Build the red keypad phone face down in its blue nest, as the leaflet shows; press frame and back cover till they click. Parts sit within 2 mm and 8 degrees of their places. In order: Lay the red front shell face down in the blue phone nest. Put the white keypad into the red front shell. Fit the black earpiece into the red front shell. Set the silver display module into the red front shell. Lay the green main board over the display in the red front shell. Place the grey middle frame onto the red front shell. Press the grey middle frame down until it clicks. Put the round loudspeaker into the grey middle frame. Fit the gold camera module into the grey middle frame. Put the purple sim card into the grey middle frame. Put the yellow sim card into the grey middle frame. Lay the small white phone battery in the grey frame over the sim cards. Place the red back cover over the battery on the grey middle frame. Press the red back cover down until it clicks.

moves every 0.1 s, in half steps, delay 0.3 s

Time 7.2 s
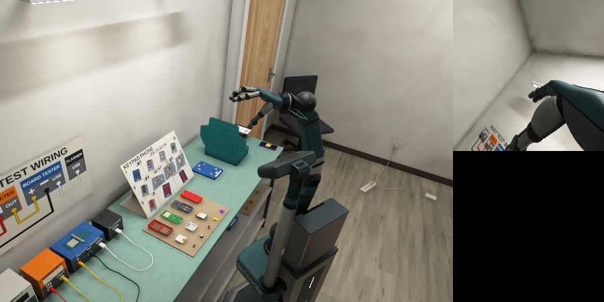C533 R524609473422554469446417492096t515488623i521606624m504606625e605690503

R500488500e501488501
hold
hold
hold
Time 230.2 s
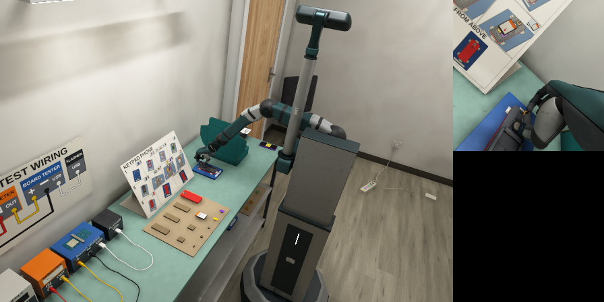C533 R489781635499600498411500546001t518534606i519557608m507544565e570663601

hold
R500502500
hold
hold
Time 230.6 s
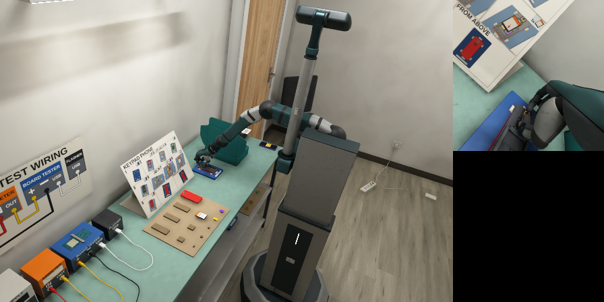C533 R489784635499600498411500546001t518534606i519557608m507544564e569665601

hold
R503500500
hold
hold
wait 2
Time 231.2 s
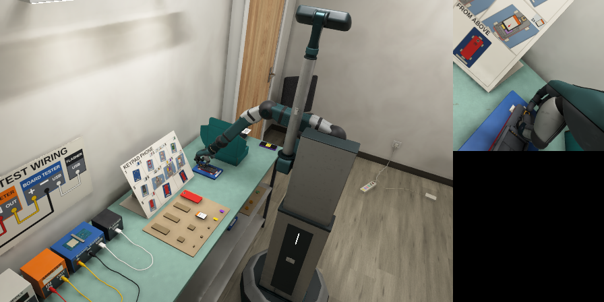C533 R489784635499600498411500546001t518534606i519557608m507544564e569665601

R503498500
hold
hold
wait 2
Rt500502499i500498499
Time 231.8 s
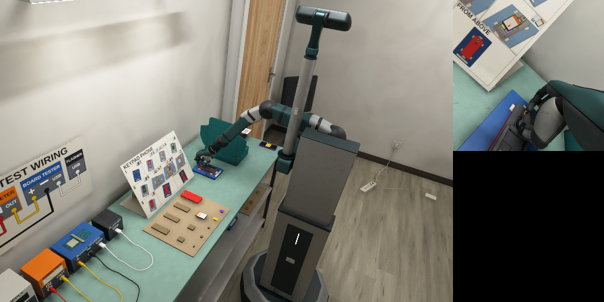C533 R489784635499600498411500546001t518534606i519557608m507544564e569665601

Rt501500500i500499500
Rt500498500i500502500
Rt500497500i500503500
Rt500498500i500504500
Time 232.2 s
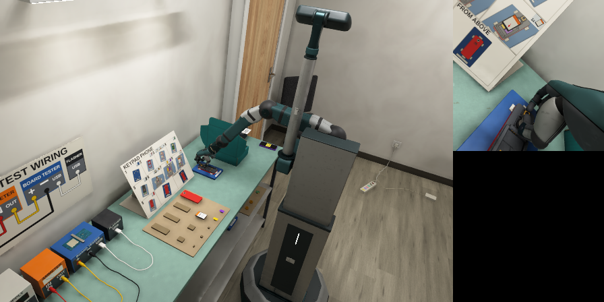C533 R489784635499600498411500546001t518534606i519557608m507544564e569665601

Rt499500500m500499505
R501496501t500501500m500500506
R501490501m500499507
R503480503i499500500m500500505
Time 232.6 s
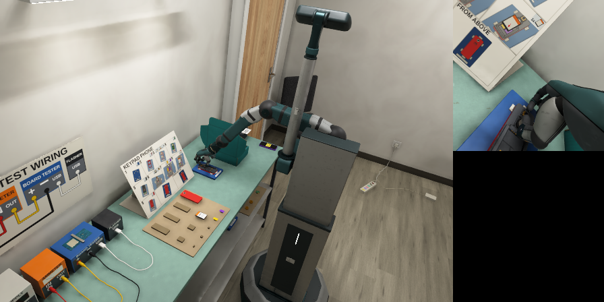C533 R489784635499600498411500546005t518532606i519560608m507544565e569665601

R506474506500502500500m500500504
R506474509
R506474511500502500500
R506480509500502500500
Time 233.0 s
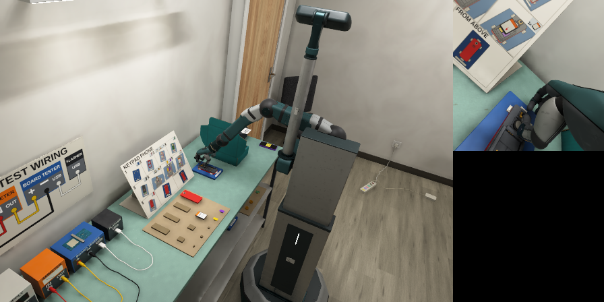C533 R490781635499600499411500546004t518533606i518561608m507543572e570663601

R503486506
hold
R501498501
hold
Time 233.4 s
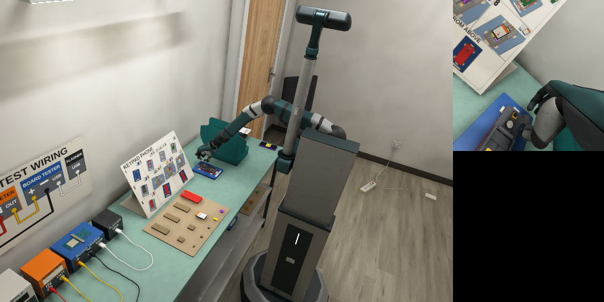C533 R491776637498600498412499547004t518533606i518561608m507543574e571658601

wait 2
Rt503502501i500503502m500500501
Rt524513502i498520509m499500514
Rt541530495i501553507m497529546
Rt543546482i503568495m497582545
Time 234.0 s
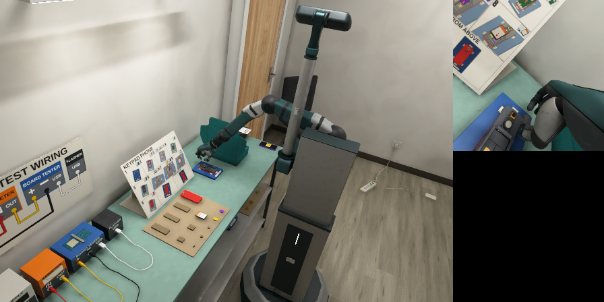C533 R491776637499600499412499547004t518533606i518561608m507543574e571658601

Rt524553470i509556485m499603517
Rt499547468i509530484m501581488
Rt491529478m501536481
Rt493512491i501500501m500508493
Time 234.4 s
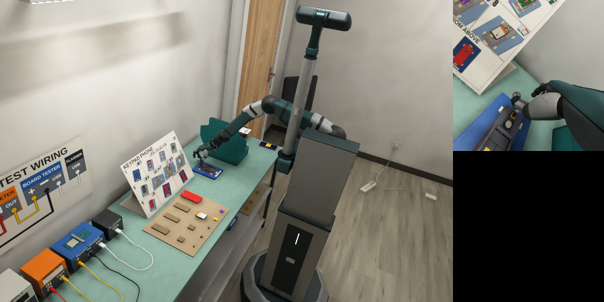C533 R491776638499600498412500547025t563566600i519620614m503590627e571658601

Rt498495503i494477517m499479512
Rt495478513i491446526m499431514
Rt483464514i492422520m501403482
Rt471455504i498430506m503421455
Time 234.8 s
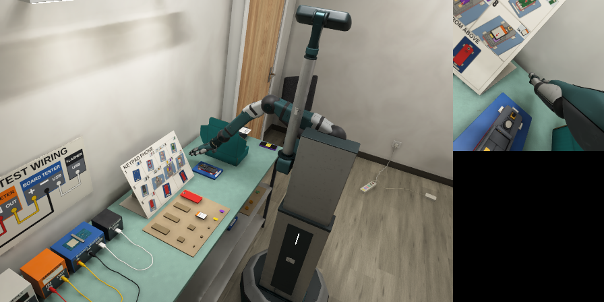C533 R491776637499600499412499547025t559602574i525637604m504647608e571658601

Rt471462496i500458497m502462454
Rt480476494i501484497
Rt489488496i500497499m500499492
Rt492495497
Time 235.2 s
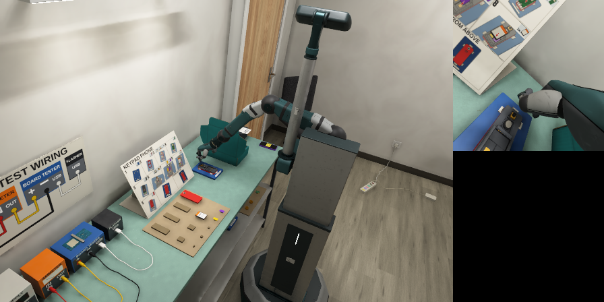C533 R491776637499600499412499547000t538564587i517557627m505547589e571658601

R499502496500498500500t496498498
R499504487501496499500t499499498
R497506483501494499500t499500498
R499508484501494499500
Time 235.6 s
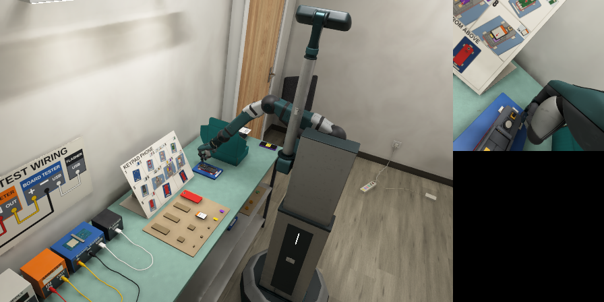C533 R491776637499600499412499547000t523545582i517548625m506544575e571658601

R499512490
R501512496
R500510500
R500508500
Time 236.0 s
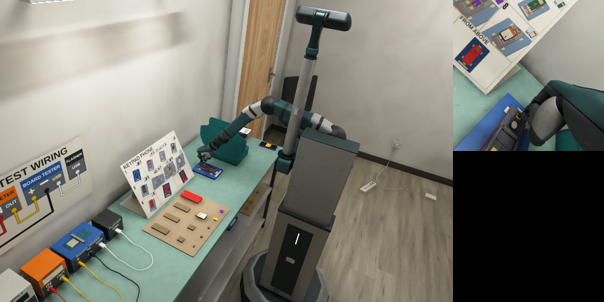C533 R490777634500600500410500544000t521544581i518547624m506544575e571658600

hold
hold
R501506499i499502501
R500506500
